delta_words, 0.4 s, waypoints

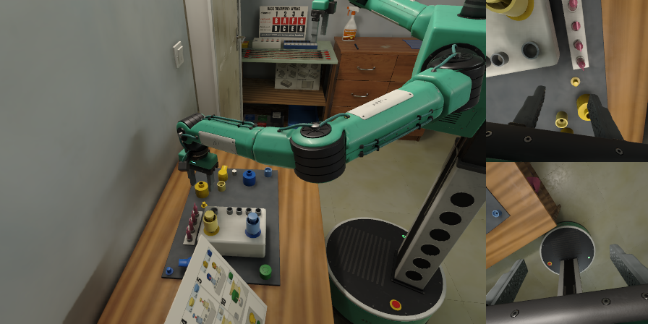R 279 289 1134, 0 100 0, 48 0 88, 110. L -145 616 675, 0 100 0, -91 0 42, 57. Base. Camera 764, -1 62 79, 100 2 0

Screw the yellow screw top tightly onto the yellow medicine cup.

R right 1 tipaway 0 L left 26 down 51 away 99 tipaway 0 B500500500
